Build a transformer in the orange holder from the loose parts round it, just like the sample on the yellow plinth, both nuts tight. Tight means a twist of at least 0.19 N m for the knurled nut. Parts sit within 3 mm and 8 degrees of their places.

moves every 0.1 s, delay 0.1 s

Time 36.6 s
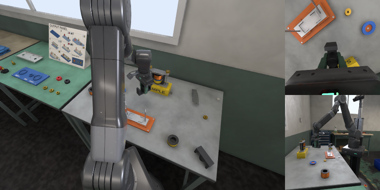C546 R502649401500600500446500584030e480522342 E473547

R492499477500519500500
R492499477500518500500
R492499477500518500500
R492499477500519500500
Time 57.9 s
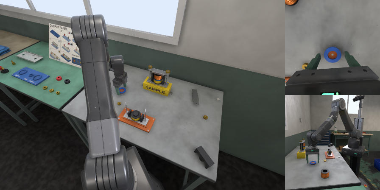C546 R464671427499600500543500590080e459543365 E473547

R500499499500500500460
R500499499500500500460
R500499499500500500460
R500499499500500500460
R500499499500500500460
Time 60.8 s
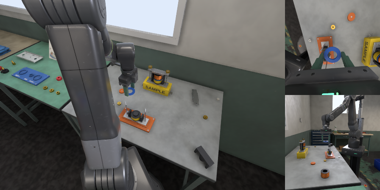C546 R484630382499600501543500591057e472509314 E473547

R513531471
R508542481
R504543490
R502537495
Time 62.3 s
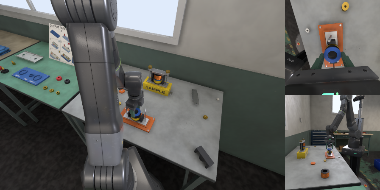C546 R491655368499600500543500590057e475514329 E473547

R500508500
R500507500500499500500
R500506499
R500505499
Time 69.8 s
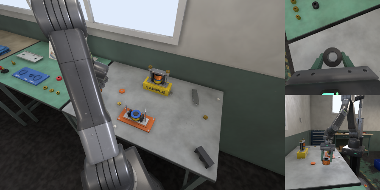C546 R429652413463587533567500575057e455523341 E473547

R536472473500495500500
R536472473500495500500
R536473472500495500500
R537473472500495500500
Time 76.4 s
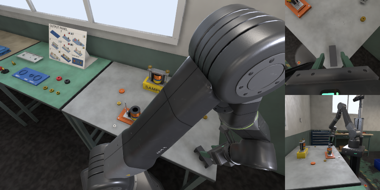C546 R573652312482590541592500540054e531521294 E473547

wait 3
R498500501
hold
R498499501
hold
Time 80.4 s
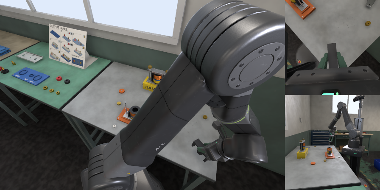C546 R566650317480590539589500546030e527519296 E473547

R457479528501490500500
R457480528501490500500
R457480528500490500500
R457480528500490500500
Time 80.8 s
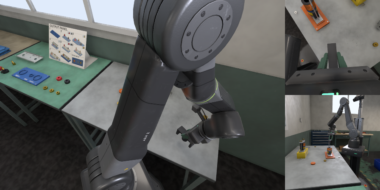C546 R548641329474590535581500559030e510511300 E473547

R458480528501490501500
R458480528501490501500
R458480529500489500500
R458480529500489500500
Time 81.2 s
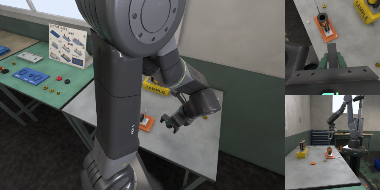C546 R529633341469590531571500571030e494507299 E473547

R458480528501490501500
R458479528501490501500
R458479528501490500500
R458480528501490500500
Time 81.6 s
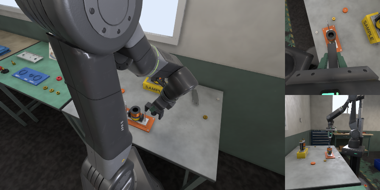C546 R509623356464590524556500583030e481505294 E473547

R459484528501490501500
R464501525500491501500
R471521520500493501500
R484534512501496500500
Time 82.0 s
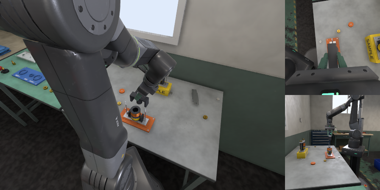C546 R494620366461590519545500589030e479505296 E473547

R495538504
R500529500500500500500
R501518499
R500508499
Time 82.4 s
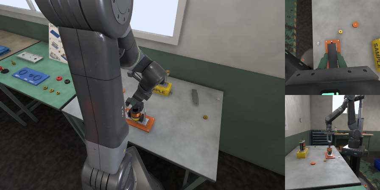C546 R489635369460590518542500591030e483508309 E473547

hold
hold
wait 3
R500499498
hold
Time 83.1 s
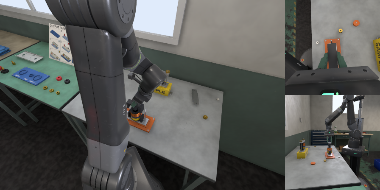C546 R489637369460590518542500591030e483508312 E473547

hold
R500498499
hold
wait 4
R499503500
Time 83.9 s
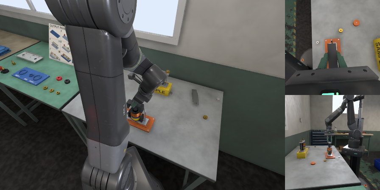C546 R490637368460590518542500591030e483508311 E473547

R499508500
R499509499500500501500
R500509499
R500513499
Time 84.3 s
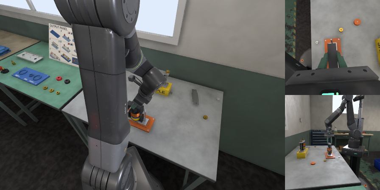C546 R489641368460590518542501591030e485509315 E473547

R499516499
R500514499
R500509499
R500504499
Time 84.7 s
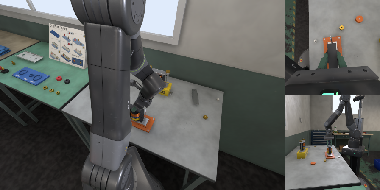C546 R489648368460590518542501591030e487512322 E473547

hold
hold
R499501499500500500514
hold
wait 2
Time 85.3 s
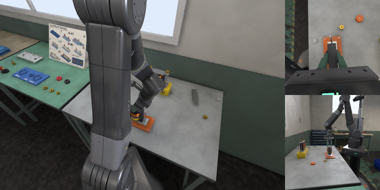C546 R490648369460590518542500591036e488512322 E473547

hold
hold
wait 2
R500494499
R502487501500502500500
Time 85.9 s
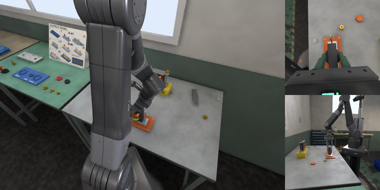C546 R489648368460590518542500591044e487512322 E473547

R512480505501505500500
R523477510501508500504
R534483516500513501500
R542492520500516501507
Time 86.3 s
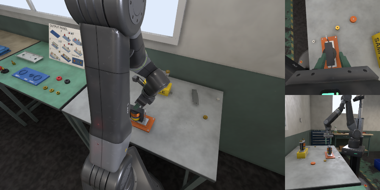C546 R495641371461589522548500588044e487510316 E473547

R547499521501517501500
R548504521501518501509
R547508521501518500500
R546510521501517500500
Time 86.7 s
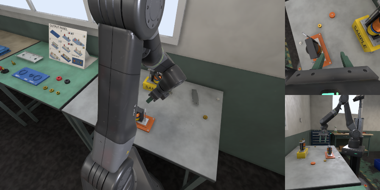C546 R515639380466588532569501572053e496513320 E473547

R546511521501517500500
R547512521501518500505
R547512520502518500500
R546513520502517499500
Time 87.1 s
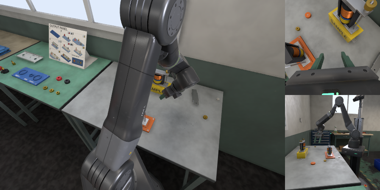C546 R536644390475588541586501551058e507519328 E473547

R546513520501517499500
R546513520501517500500
R547513520502518500500
R547513520502518499503
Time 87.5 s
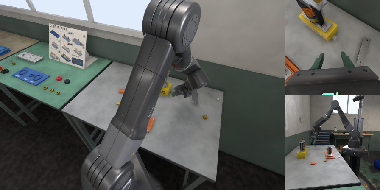C546 R557651399486587547596501527058e517527334 E473547

R547512520501517499500
R546512520501517499500
R542512518501516499500
R536510515501514499500
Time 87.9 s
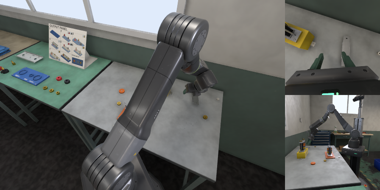C546 R579657408499586551600500501061e526537341 E473547

R525506510501510499500
R514503506501506499500
R506501503
hold
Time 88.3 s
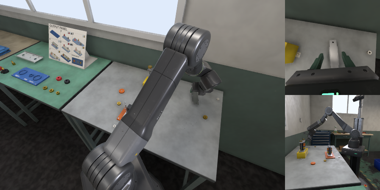C546 R591660412508586551599500485061e531544344 E473547

hold
hold
hold
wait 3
R500505499
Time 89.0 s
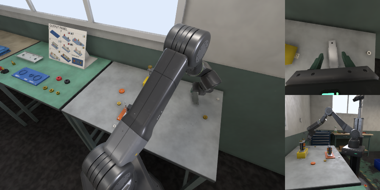C546 R591660413508586551599500485061e531544345 E473547

R500512499
R500519500
R499523500
R499519499
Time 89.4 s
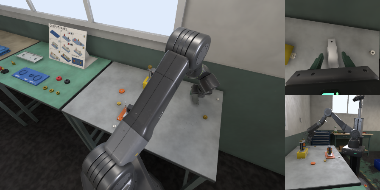C546 R591667413508586551599500485061e533547346 E473547

R500513499
hold
R499501499
hold
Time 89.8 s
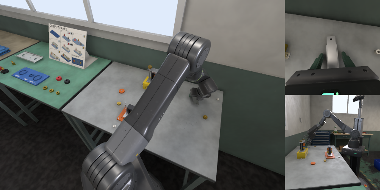C546 R591672413508586551599500485061e535551348 E473547

R499500499501500500460
R499499500501500500460
R499499500500500500460
R499499500500500500460
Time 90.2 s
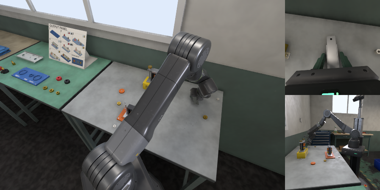C546 R591672413508585552599500485037e535551348 E473547

R500499499500500500490
R500499499500500500490
R499499499500500500490
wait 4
R498494499500499500500
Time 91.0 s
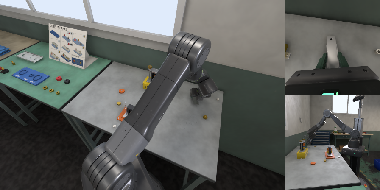C546 R591672413508585552599500485037e535551348 E473547

R495487498500498500500
R485479493500495500500
R473475488500490500500
R462476484500486500500
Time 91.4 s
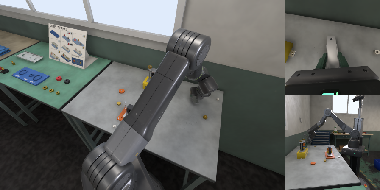C546 R586666411505585552600500491037e531544344 E473547

R454480481500484500500
R451482479500483501500
R451483479500482501500
R451483479500482500500
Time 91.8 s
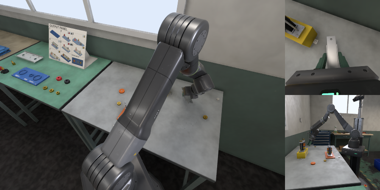C546 R567657403492585552599500515037e522532337 E473547

R451483479500482500500
R451482478500482501500
R451483478499482501500
R451483478499482500500
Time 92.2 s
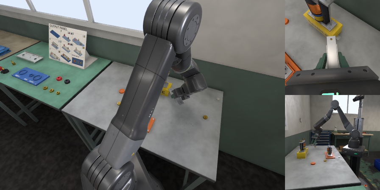C546 R546650394479585548591500541037e512523330 E473547

R451483478500482500500
R451482478500482501500
R451482477500482501500
R451483477500482500500
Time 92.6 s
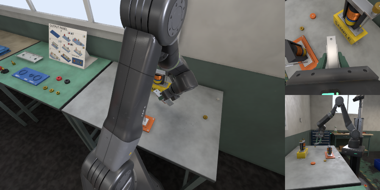C546 R527643385468585541579500561037e504517325 E473547

R452483478500482500500
R452483478500482501500
R453484477500483501500
R456490479500484500500
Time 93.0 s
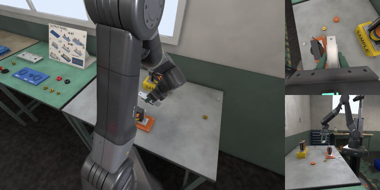C546 R503635375457585530557500582037e490509313 E473547

R462498482499486500500
R476505489499491501500
R490509495500496501500
R498506498
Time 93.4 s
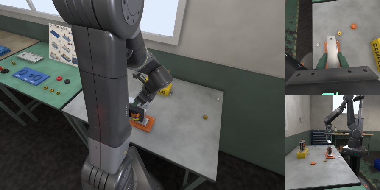C546 R490636369453585522542500591037e487509313 E473547

hold
hold
hold
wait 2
R499504500501500500500
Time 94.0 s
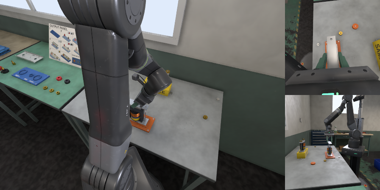C546 R490637368452585522542500591037e487509313 E473547

R498508500501501501500
R499509499
R500509499
R500512499
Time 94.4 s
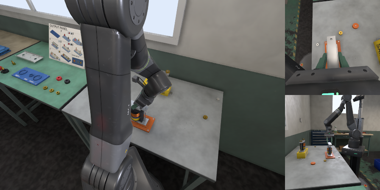C546 R490640368452585523543500590037e488510316 E473547

R499515499
R499513500
R499509500
R499508499
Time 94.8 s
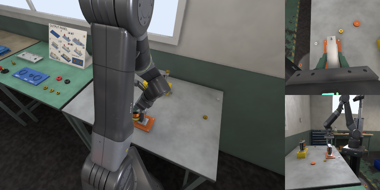C546 R490645369452584523543499590037e491512321 E473547

hold
hold
R499502499
R499497498
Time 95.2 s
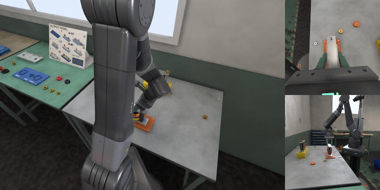C546 R490645369452584524543498590037e491512322 E473547

R499492499498500500500
R499486499
R500485499
R500488499499500500500
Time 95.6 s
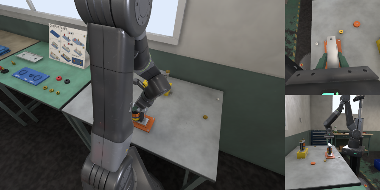C546 R490641368452585522543501590037e489510317 E473547

hold
R499498499
R499499499
hold
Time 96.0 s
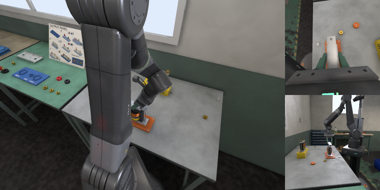C546 R490639368452585521543502590037e488510316 E473547

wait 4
R500499500502500501500
R500499501503500501500
R500502500
R499507499
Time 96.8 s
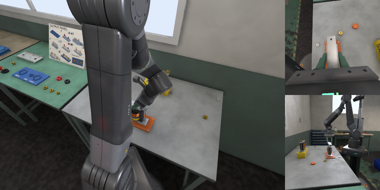C546 R490639368451584523543500590037e488510316 E473547

R499512499
R499515500
R500513500
R500509499
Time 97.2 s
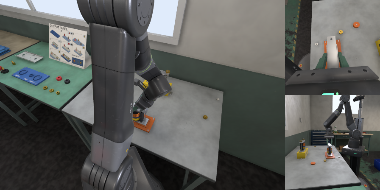C546 R490644368451584523543500591037e491512321 E473547

hold
R499500499
hold
hold
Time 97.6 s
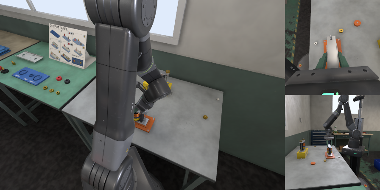C546 R490647368451584523543500591037e492513323 E473547

R499500500500500501515
hold
hold
hold
hold
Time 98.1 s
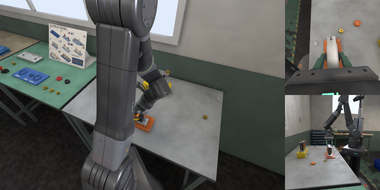C546 R490647368450584523543500590052e492513323 E473547

hold
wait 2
R500493499
R503486500
R513479503501504499500
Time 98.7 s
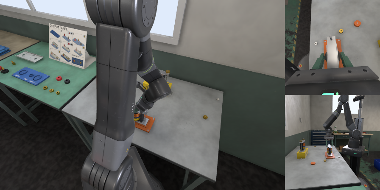C546 R490646368450584523543500590052e492513322 E473547

R525477508500509500497
R538487512500514500500
R548500516500517500500
R552508517500519500500
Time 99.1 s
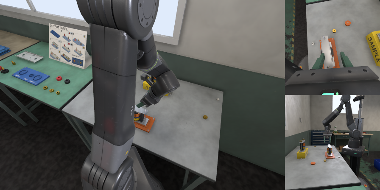C546 R501638372454584530554500584052e493511316 E473547

R553510516500519499497
R553509516500519499500
R553509516500519499500
R553510516500519499500
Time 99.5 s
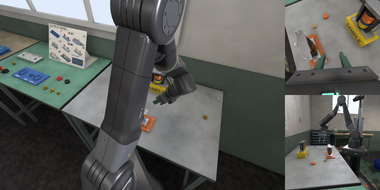C546 R527642380465584542578500563046e507517322 E473547

R553509516500519499496
R553509516500519499500
R553509516500519499500
R553510516500519499500
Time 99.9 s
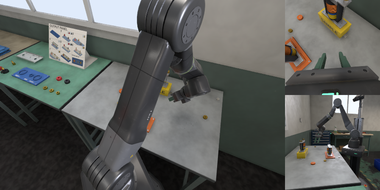C546 R551647387479584550592500538042e517523327 E473547

R554509515501519499497
R553509515501518499500
R553509515500519499500
R553509515500519499500
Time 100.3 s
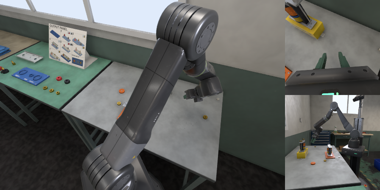C546 R573650393492584554599500514039e525529330 E473547

R553509515500519499500
R554509515500519499500
R553509515500519499500
R553509515500519499500
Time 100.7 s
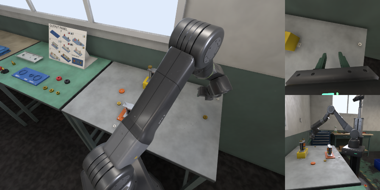C546 R597655400508584554599500486039e534539335 E473547

R552509515500519499500
R549508513500517499500
R543507511500515499500
R530505508501511499500
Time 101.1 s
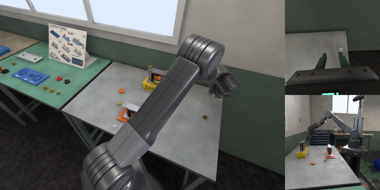C546 R622659406523584548590500457039e543555342 E473547

R517502506501507499500
R507500503500504499500
hold
R499499500
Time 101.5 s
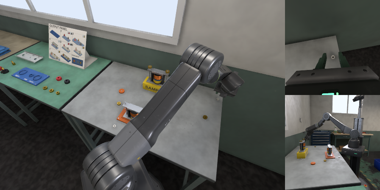C546 R629661408528584546586500448039e545558344 E473547

hold
hold
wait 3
R499505500
R499512499
